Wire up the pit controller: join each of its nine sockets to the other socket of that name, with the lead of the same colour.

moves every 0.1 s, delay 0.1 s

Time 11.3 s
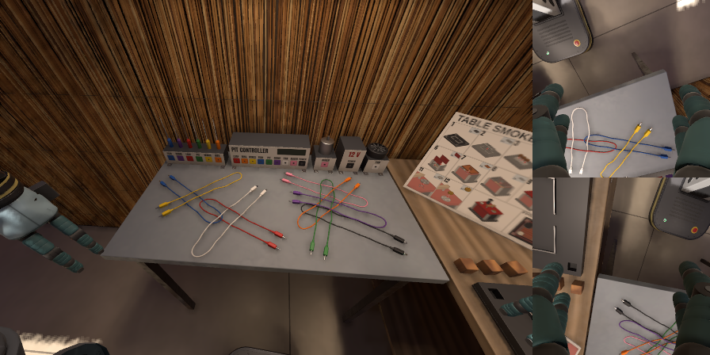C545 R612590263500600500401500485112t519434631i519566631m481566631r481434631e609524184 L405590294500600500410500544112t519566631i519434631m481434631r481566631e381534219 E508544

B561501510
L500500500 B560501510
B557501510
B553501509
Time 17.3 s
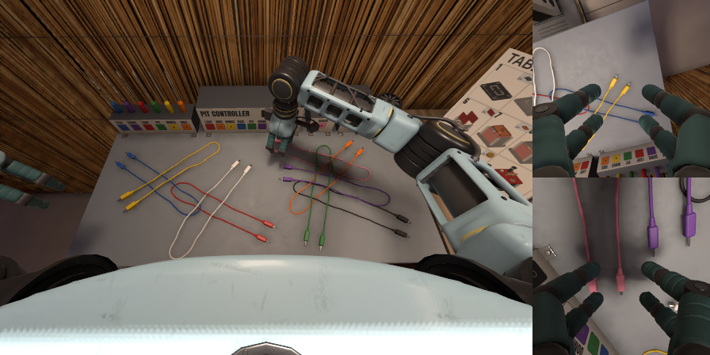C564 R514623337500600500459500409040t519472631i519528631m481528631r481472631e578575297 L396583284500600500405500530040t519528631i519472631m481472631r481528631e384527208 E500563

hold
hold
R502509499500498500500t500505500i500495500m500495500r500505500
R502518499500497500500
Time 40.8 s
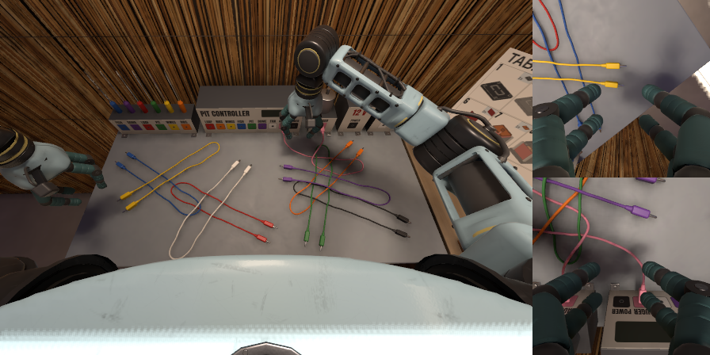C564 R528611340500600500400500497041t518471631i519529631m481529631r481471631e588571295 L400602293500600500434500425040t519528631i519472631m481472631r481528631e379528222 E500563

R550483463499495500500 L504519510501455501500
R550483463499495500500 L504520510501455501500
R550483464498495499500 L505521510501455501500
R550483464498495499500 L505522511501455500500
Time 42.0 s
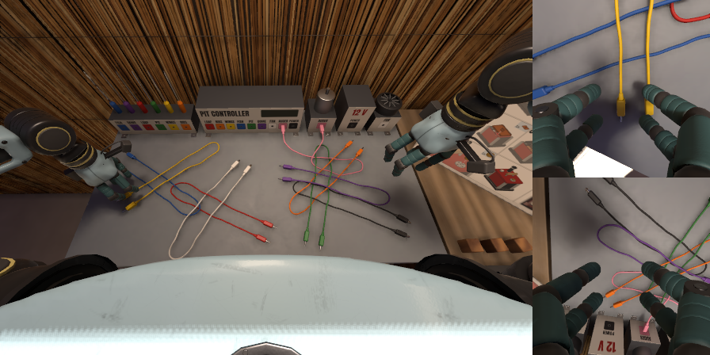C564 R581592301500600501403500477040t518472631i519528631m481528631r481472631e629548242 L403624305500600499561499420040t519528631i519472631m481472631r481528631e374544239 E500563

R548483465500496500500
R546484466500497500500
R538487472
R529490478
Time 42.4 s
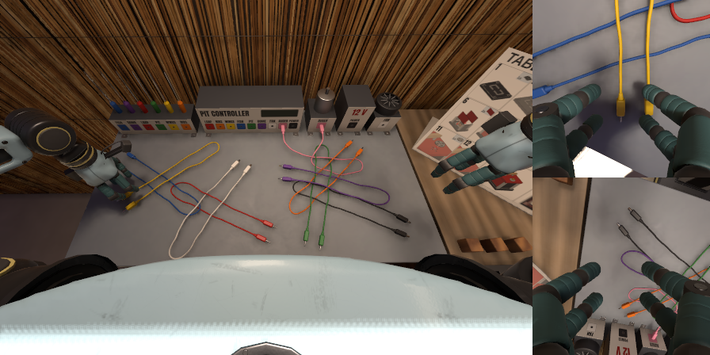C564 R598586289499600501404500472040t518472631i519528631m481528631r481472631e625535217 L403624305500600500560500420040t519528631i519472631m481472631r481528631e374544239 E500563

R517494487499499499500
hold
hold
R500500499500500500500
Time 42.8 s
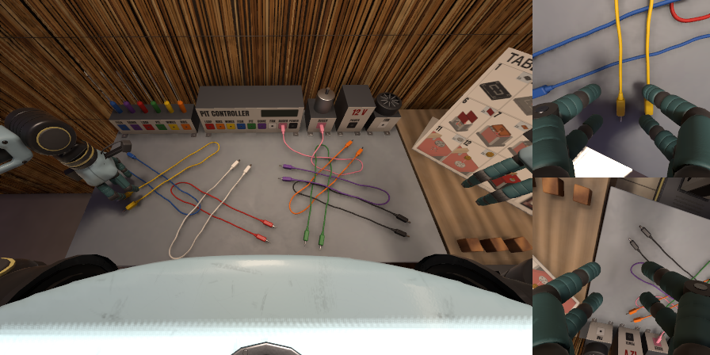C564 R606584283500600500404500471040t518472631i519528631m481528631r481472631e621533208 L403624305500600500560500420040t519528631i519472631m481472631r481528631e374544240 E500563

hold
hold
hold
hold
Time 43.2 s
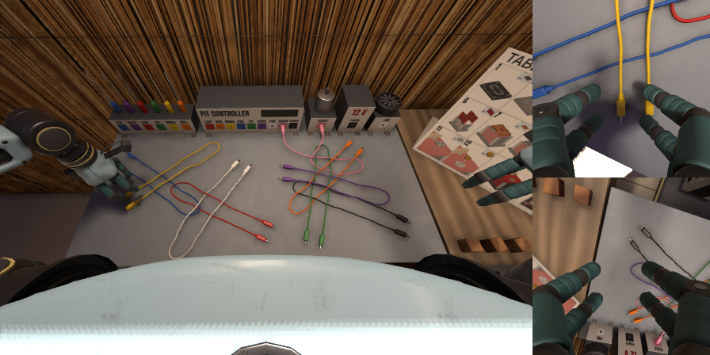C564 R606584283500600500404500471040t518472631i519528631m481528631r481472631e621533208 L403624305500600500560500420040t519528631i519472631m481472631r481528631e374544239 E500563

hold
R499500500 L499500500
hold
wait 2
L500509498t500495500i500506500m500506500r500495500
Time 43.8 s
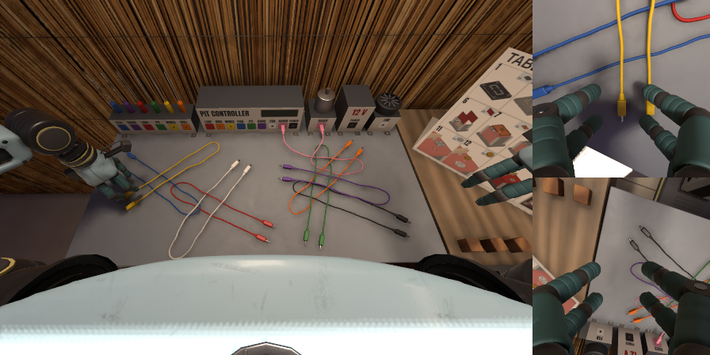C564 R606584283500600500404500471040t518472631i519528631m481528631r481472631e621533208 L403624305500600500560500420040t519528631i519472631m481472631r481528631e374544239 E500563

L500517498
L500521498t500495500r500495500
L500519499t500495500i500506500m500506500r500495500
L500514499t500495500i500506500m500506500r500495500
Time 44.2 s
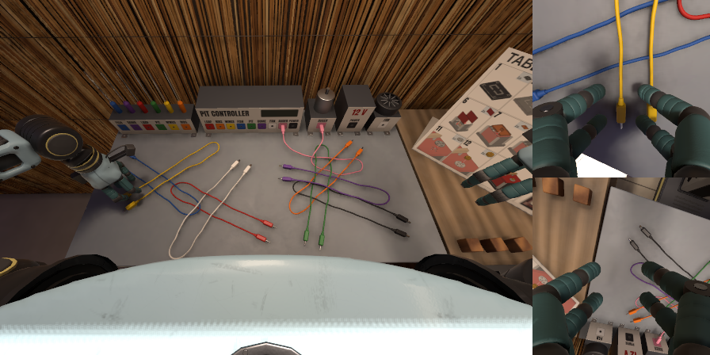C564 R605584283500600500404500471040t518472631i519528631m481528631r481472631e621533208 L403629305500600500560500420030t519523631i519477631m481477631r481523631e374546241 E500563

L500510499t500495500i500506500m500506500r500495500
Lt500495500i500506500m500506500r500495500
Lt500495500i500506500m500506500r500495500
Lt500495500i500506500m500506500r500495500
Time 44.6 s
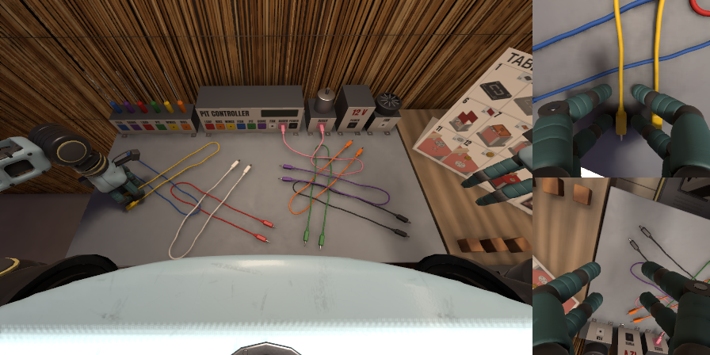C564 R606584283500600500404500471040t518472631i519528631m481528631r481472631e621533208 L403633305500600500560500420018t519517631i519483631m481483631r481518631e374548242 E500563

Lt500495500i500506500m500506500r500495500
Lt500495500i500506500m500506500r500495500
Lt500495500i500506500m500501500r500500499
Lt500495500i500506500r500500499
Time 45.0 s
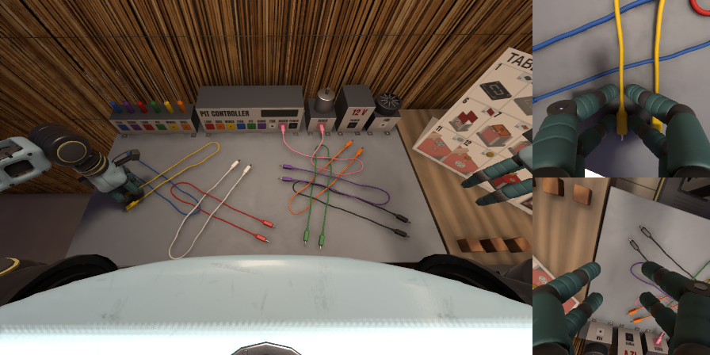C564 R605584283500600500404500471040t518472631i519528631m481528631r481472631e621533208 L403633305500600500560500420005t519511631i519490631m481488632r481514632e373547241 E500563

Lt500495500i500506500
R500499499 Lt500494499i500507499m500501499
Lt500492499i500507499
Lt500482490i500525485m500525487r500477489
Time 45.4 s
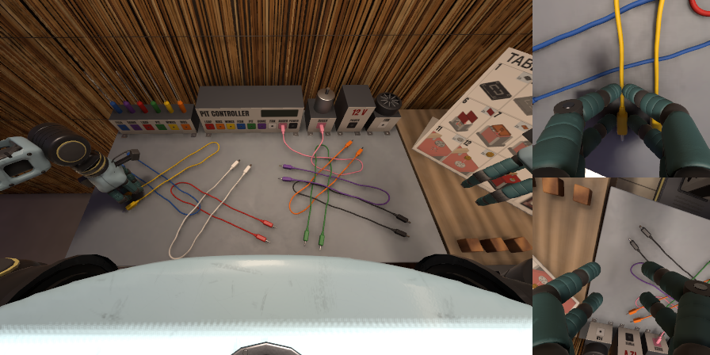C564 R605584283500600500404500471040t518472631i519528631m481528631r481472631e621533208 L403633305500600500560500420000t519508632i519493633m481488632r481515631e373547242 E500563

Lt500469478i500543463m500543468r500458471
Lt500460464i500551440m500550447r500450451
Lt500461466i500550442m500549448
hold
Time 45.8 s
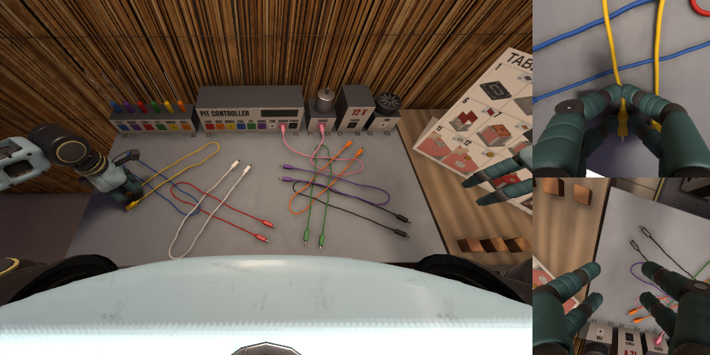C564 R606584283500600500404500471040t518472631i519528631m481528631r481472631e621533208 L403633305500600500560500420000t518506631i519494632m481492631r481512630e374547241 E500563

hold
L500490499
L501477499500501500500
L504462501500509501500
L510455504500519500500
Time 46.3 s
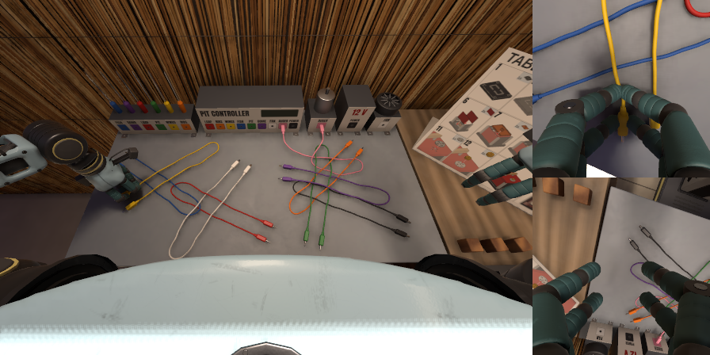C564 R606583283500600500404500471040t518472631i519528631m481528631r481472631e621533208 L403629305500600500560500420000t518505631i519495632m481492631r481512630e374546240 E500563

L525463511500529500500
L540478518499537500500
L548491522499541500500
L549497524500543500500t501463468e511546544
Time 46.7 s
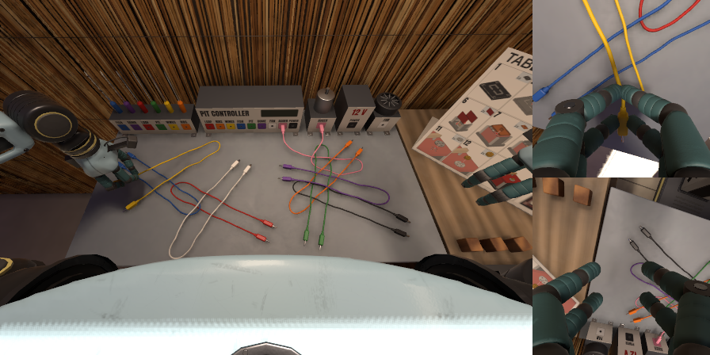C564 R606583283500600500404500471040t518472631i519528631m481528631r481472631e621533209 L411616309500600500532500405000t518505631i519495632m481492631r481512630e374549244 E500563

L547499522500543500500e516540544
L546499520500543500500e519535542
L545499519500543500500
L544500519501543499500
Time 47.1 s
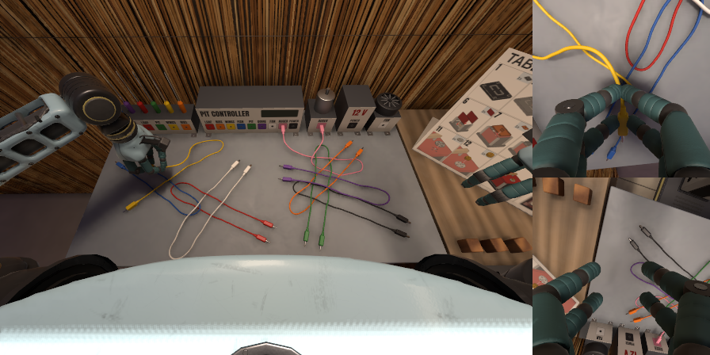C564 R606584283500600500404500471040t518472631i519528631m481528631r481472631e621533208 L428616317499600499478499403000t518505631i519495632m481492631r481512630e379565259 E500563

L543500519501543499500
L543500519501543500500
L545499520500543500500
L547499521500543500500t500463468
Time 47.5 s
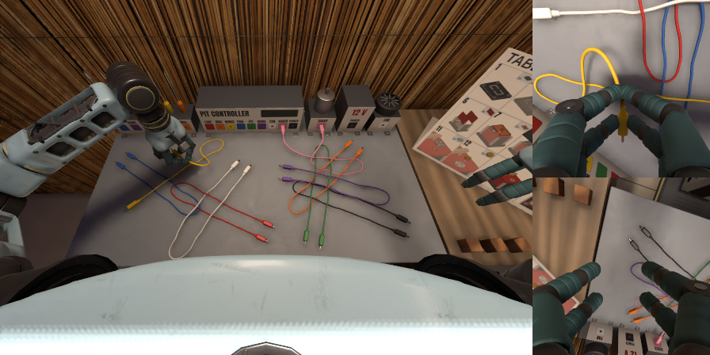C564 R605584283500600500404500471040t518472631i519528631m481528631r481472631e621533208 L445616324500600500430500429000t518505631i519495632m481492631r481512630e389573273 E500563

L550501523501542500500
L550503525501540499500
L545511528501535499500
L536520529501528499500
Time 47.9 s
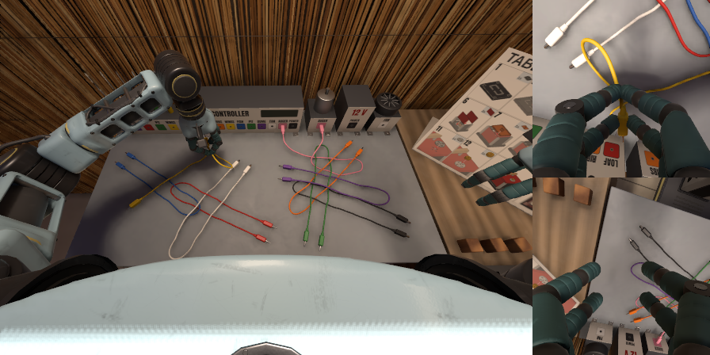C564 R605584283500600500404500471040t518472631i519528631m481528631r481472631e621533208 L463616332499600500403499474000t518505631i519495632m481492631r481512630e403576287 E500563

L521524526501517500500
L509523520
L501515511
hold
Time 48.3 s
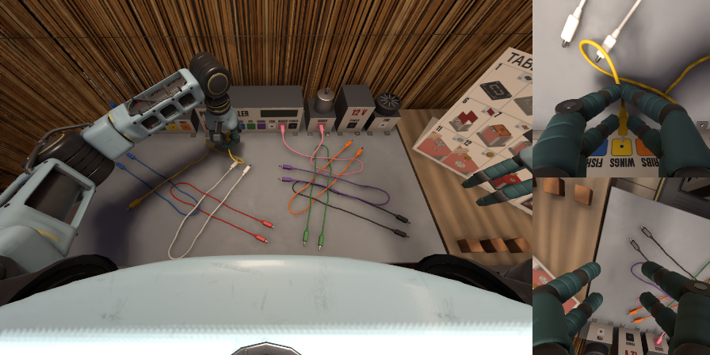C564 R605584283500600500404500471040t518472631i519528631m481528631r481472631e620533208 L473624342499600499400499501000t518505631i519495632m481492631r481512630e415577293 E500563

L498502500
hold
hold
hold
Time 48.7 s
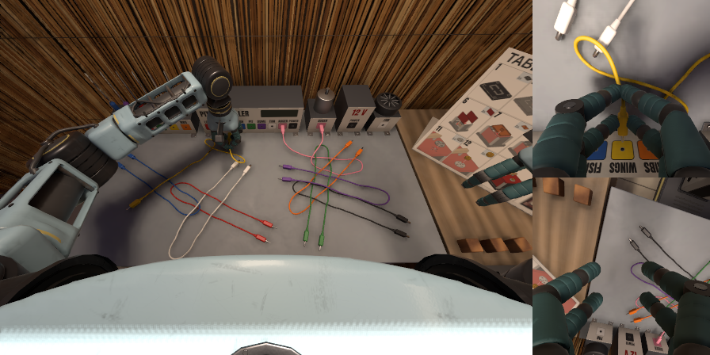C564 R605584283500600500404500471040t518472631i519528631m481528631r481472631e620533208 L473626343499600500400499500000t518505631i519495632m481492631r481512630e415578293 E500563

hold
L499500504501500499500
L499501509502500500500
L499501510502500500500
L500500508
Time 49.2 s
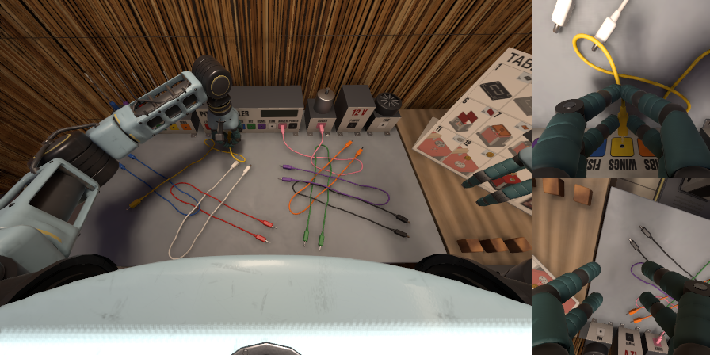C564 R605584283500600500404500471040t518472631i519528631m481528631r481472631e621533208 L473626346500600501400500500000t518505631i519495632m481492631r481512630e416578294 E500563

L499500506
L499499505
hold
L499499501
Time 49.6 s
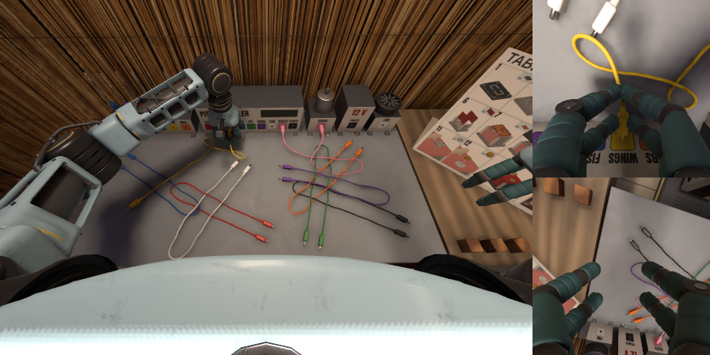C564 R605584283500600500404500471040t518472631i519528631m481528631r481472631e620533208 L473626348500600502400500500000t518505631i519495632m481492631r481512630e417577295 E500563

hold
hold
L499500502
L499500504
L499499507
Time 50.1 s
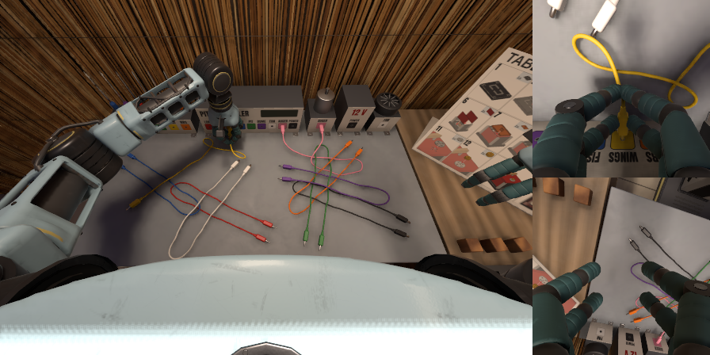C564 R605584283500600500404500471040t518472631i519528631m481528631r481472631e620533208 L473627349500600502400500500000t518505631i519495632m481492631r481512630e417577295 E500563

L499499510
L499499511
L499500513
L499500511
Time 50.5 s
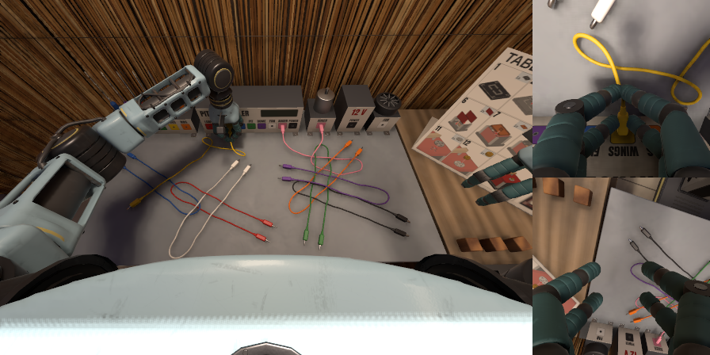C563 R605584283500600500404500471040t518472631i519528631m481528631r481472631e621533209 L473626352500600501400500500000t518505631i519495632m481492630r481512630e419577297 E500563

hold
L499500505
L499500502
L499500500
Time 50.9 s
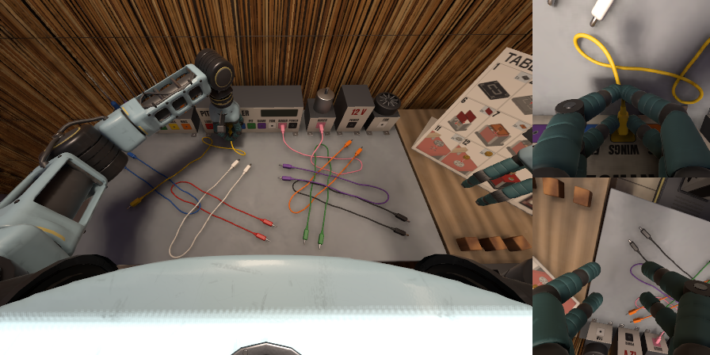C563 R605584283500600500404500471040t518472631i519528631m481528631r481472631e621533209 L473626352499600501400499500000t518505631i519495632m481492630r481513630e420576297 E500563

L499500498
L499500498
hold
hold
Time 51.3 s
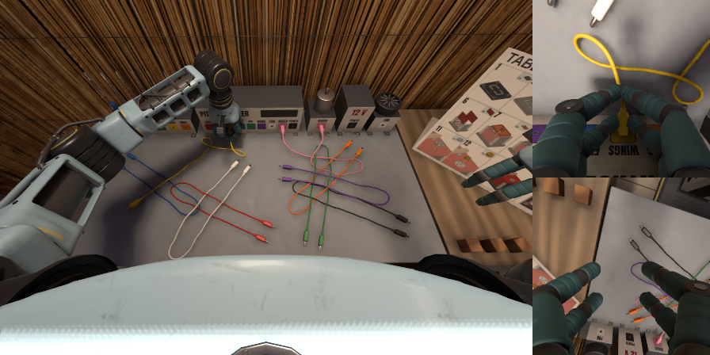C564 R605584283499600500404500471040t518472631i519528631m481528631r481472631e621533208 L473626351500600502400500500000t518505631i519495632m481492630r481512630e419577296 E500563

Lt500463469i500549444m500547450r500451453
L499499499t500474480i500540463m500538467r500460469
Lt500500496i500511490m500509493r500488493
L499496498t500520500i500481499m500484500r500512500
L499486497t500523501i500475500m500479501r500516501
L497475494500498500500t500523501i500472501m500478501r500518501
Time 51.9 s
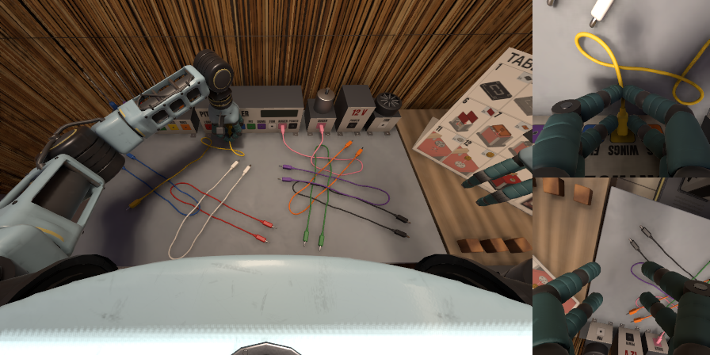C564 R605584283500600500404500471040t518472631i519528631m481528631r481472631e620533207 L473626350500600502400500500001t519511629i519493629m481489630r481514630e419577295 E500563

L485471484500488500500t500509501i500487501m500489501r500510501
L471475473500475500500t500501500i500497500m500497500r500503500e467495486
L460484465499464499500m500501500r500499500
L456493463499458499500t500498500
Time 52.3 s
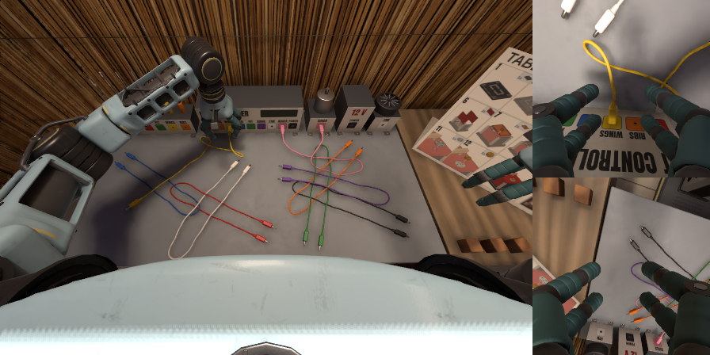C564 R605584283499600500404499471040t518472631i519528631m481528631r481472631e620533207 L468617346499600503401500486044t518530631i519470631m481470631r481529631e412575293 E500563

L457498464499455500500
L460500466499454500500i500501500m500501500
L462500468499453500500
L463500469499453500500
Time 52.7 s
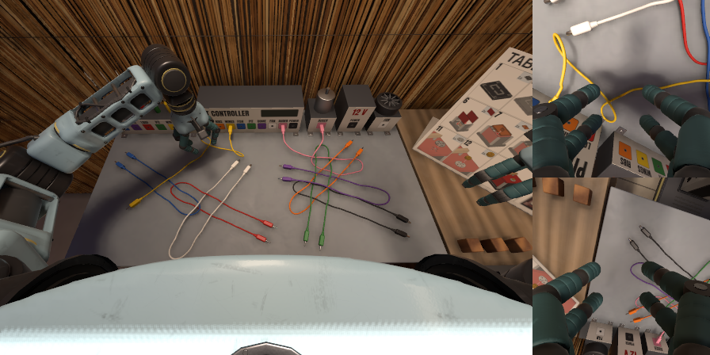C564 R606583283499600500404500471040t518472631i519528631m481528631r481472631e621533208 L453615333499600502422501437041t518528631i519471631m481471631r481528631e398575282 E500563

L463500470499453500500
L464501470499454499500
L464501470499454499500
L463501469499454500500
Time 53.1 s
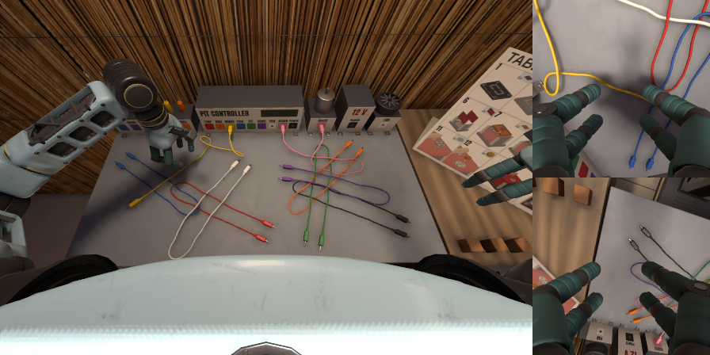C564 R606583283499600500404499471040t518472631i519528631m481528631r481472631e621533208 L440615323499600501471501404040t518528631i519472631m481472631r481528631e386573269 E500563

L462502468499454500500
L461505467499454500500
L459511466499456500500
L459516466500459500500
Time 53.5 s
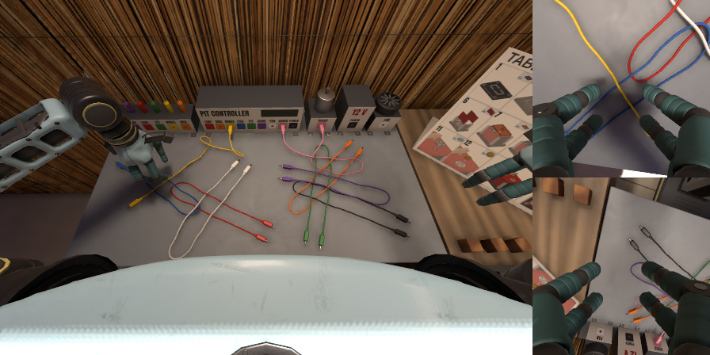C564 R606583283499600500404500471040t518472631i519528631m481528631r481472631e621533208 L426616312499600500529500404040t518528631i519472631m481472631r481528631e377562254 E500563

L465517470500468499500
L474514477500477499500
L484509487500488500500
L493504494
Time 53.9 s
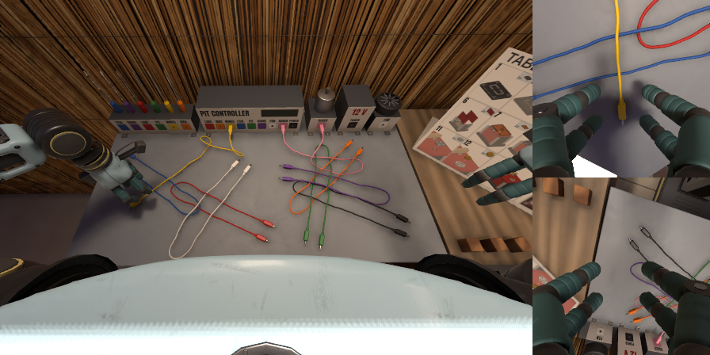C564 R606583283500600500404500471040t518472631i519528631m481528631r481472631e621533208 L413622301500600500566500425040t518528631i519472631m481472631r481528631e374543241 E500563

L498501498500499500500
hold
hold
L500509499t500495500i500505500m500505500r500495500
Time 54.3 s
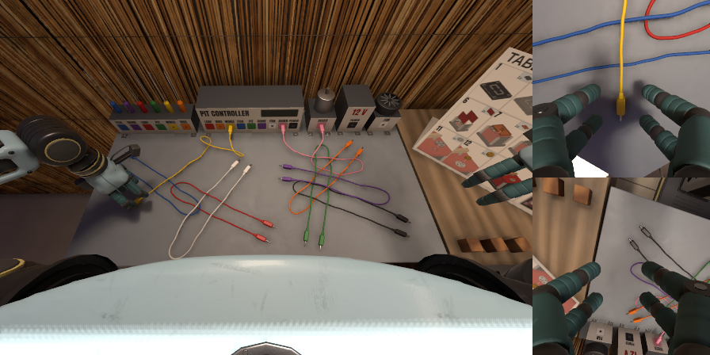C564 R606583283500600500404500471040t518472631i519528631m481528631r481472631e621533208 L411623300500600500570500428040t518528631i519472631m481472631r481528631e374541239 E500563

L499519499
L499523499t500495500i500505500m500505500r500495500
L499521499t500495500i500505500m500505500r500495500
L500515499t500495500i500505500m500505500r500495500
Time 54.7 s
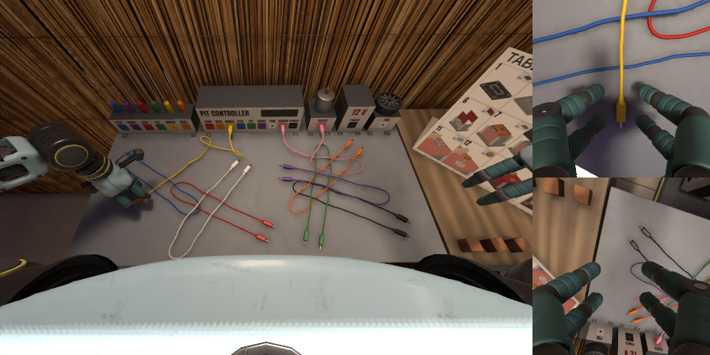C564 R606583283500600500404500471040t518472631i519528631m481528631r481472631e621533208 L411628300500600500570500428031t518523631i519476631m481476631r481524631e374543240 E500563

L501510498t500495500i500505500m500505500r500495500
L500505499t500495500i500505500m500505500r500495500
Lt500495500i500505500m500505500r500495500
Lt500495500i500505500m500505500r500495500
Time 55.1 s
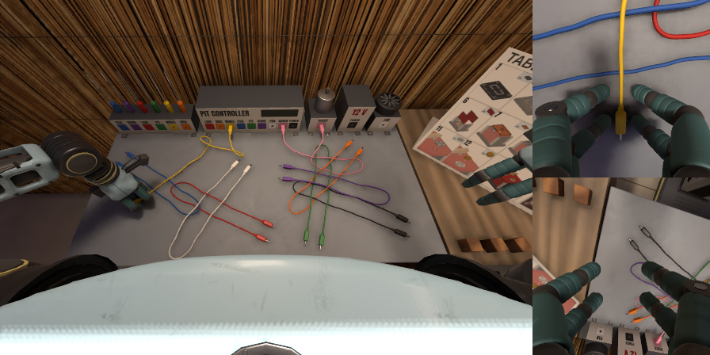C564 R606583283500600500404500471040t518472631i519528631m481528631r481472631e621533208 L411633300500600500570500428019t518517631i519482631m481482631r481518631e374546241 E500563

Lt500495500i500505500m500505500r500495500
Lt500495500i500505500m500505500r500495500
Lt500495500i500505500m500505500r500495500
Lt500495500i500505500m500501500r500500499
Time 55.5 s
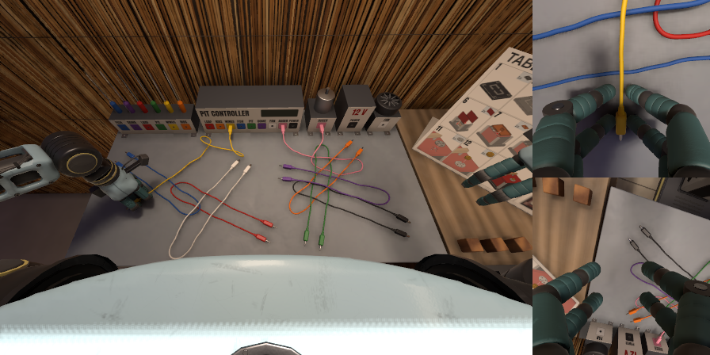C564 R606583283500600500404500471040t518472631i519528631m481528631r481472631e621533208 L411633300500600500570500428007t518511631i519487631m481487631r481513631e374546241 E500563

Lt500495500i500505500r500501500
Lt500495500i500505500m500500499
Lt500494500i500506500
Lt500493499i500507499
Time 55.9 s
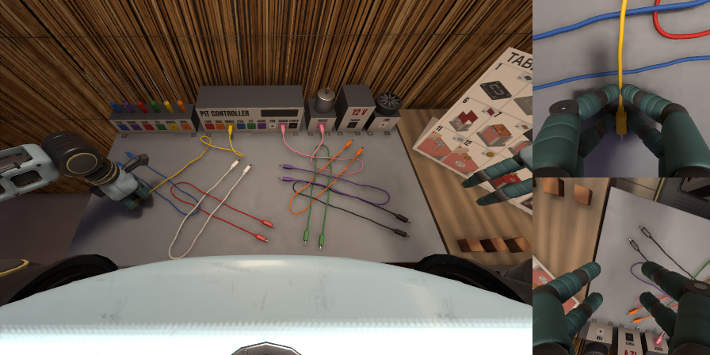C564 R606583283500600500404500471040t518472631i519528631m481528631r481472631e621533208 L411633300500600500570500428000t518507632i519491632m481487631r481514631e373546241 E500563

Lt500496498i500505498m500502499r500497499
Lt500481489i500528484m500526488r500474487
Lt500468476i500545462m500543468r500456467
Lt500460465i500551443m500549450r500451449
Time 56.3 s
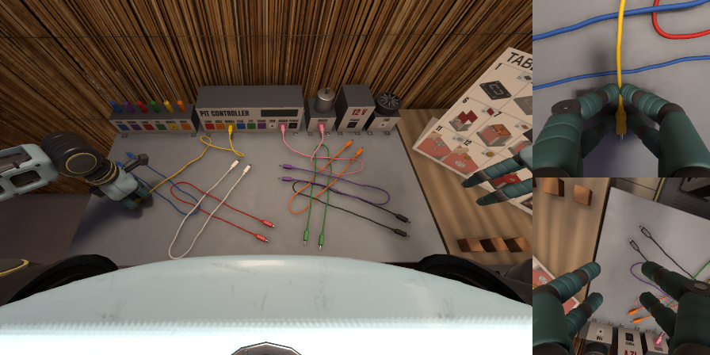C564 R605583283500600500404500471040t518472631i519528631m481528631r481472631e621533208 L411633300500600500570500428000t518506632i519491632m481488630r481512631e373545241 E500563

hold
Lt501463468i500548445
Lm500547451
hold
L500493499r500452450
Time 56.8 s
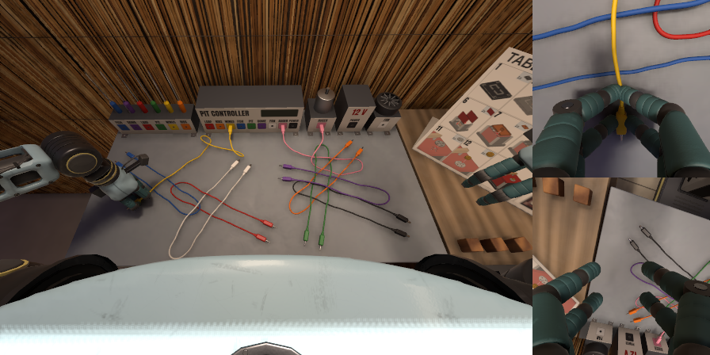C564 R606583283500600500404500471040t518472631i519528631m481528631r481472631e621533208 L411633300500600500570500428000t517503630i519494631m481490630r481511631e374546241 E500563

L500481499
L500469501500509500500
L501460503500524500500
L503463509500537500500
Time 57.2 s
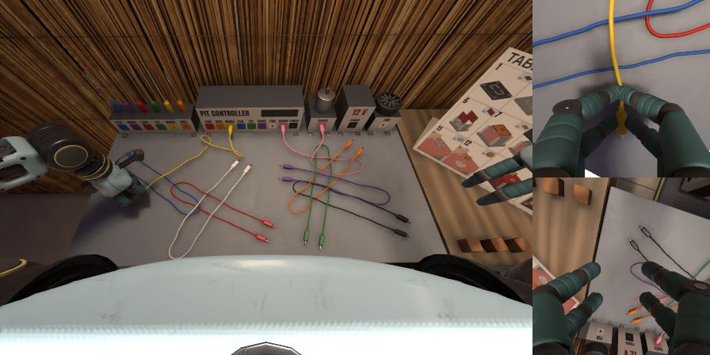C564 R606583283500600500404500471040t518472631i519528631m481528631r481472631e621533208 L411625300500600500565500424000t517503630i519494631m481490630r481511631e374542240 E500563

L507472518500544500500
L509484525499546500500
L510493528499547500500
L509498528500547500500
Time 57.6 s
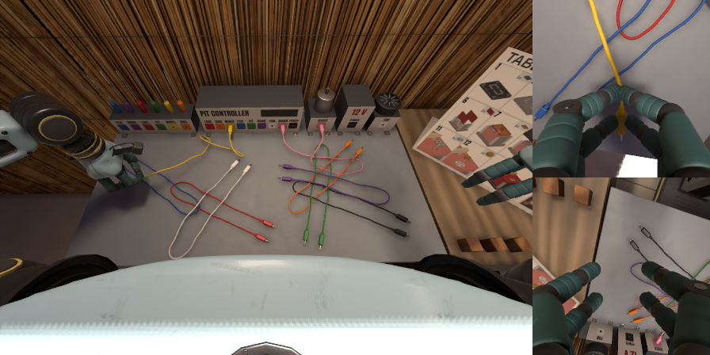C564 R606583283500600500404500471040t518472631i519528631m481528631r481472631e621533208 L414616307500600500516500401000t517503630i519494631m481490630r481511631e374546242 E500563

L510499527501547500500e507536526
L510499527501546500500e509530527
L510499526501546501500
L510500526500547501500
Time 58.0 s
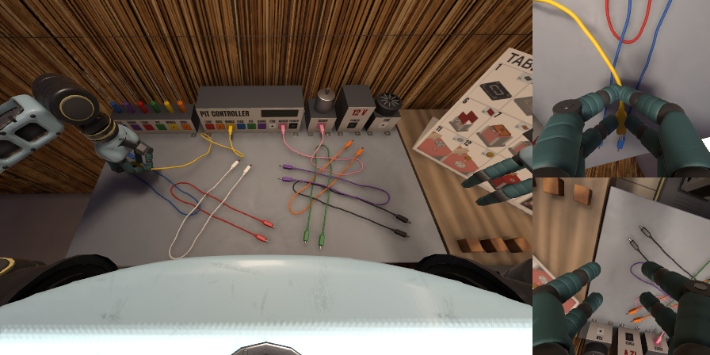C564 R606584283500600500404500471040t518472631i519528631m481528631r481472631e621533208 L417616317500600500458500409000t517503630i519494631m481490630r481511631e376560251 E500563

L510500527500547500500
L510501529501547500500
L510503530501547500500
L509507532501546500500
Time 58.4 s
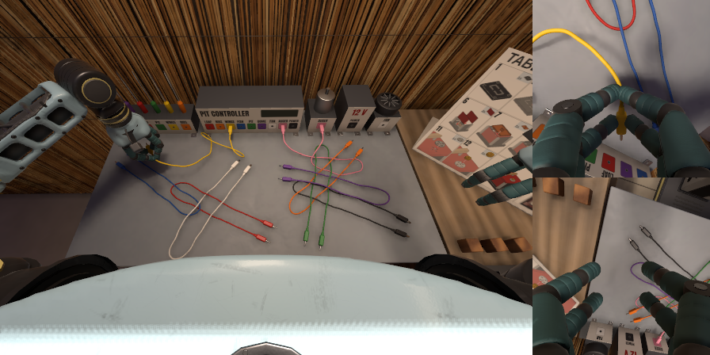C564 R606584283500600500404500471040t518472631i519528631m481528631r481472631e621533208 L421616327500600500414500449000t517503630i519494631m481490630r481511631e381568261 E500563

L509514535501545500500
L507520534501535500500
R500500499 L504524528501520501500
L501521517
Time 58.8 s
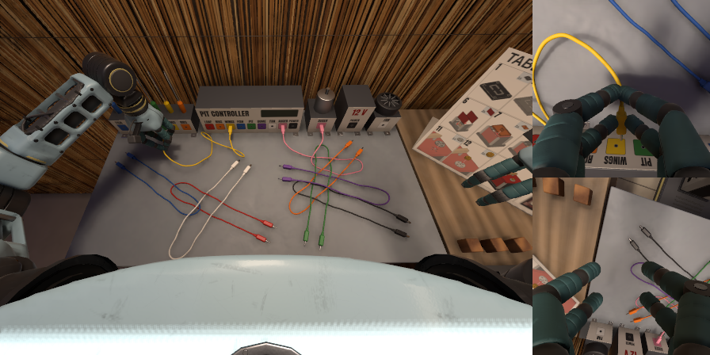C564 R605584283500600500404500471040t518472631i519528631m481528631r481472631e621533208 L424622340500600499400500497000t517503630i519494631m481490630r481511631e388574272 E500563

L499512507
L499504501501500500500
hold
hold
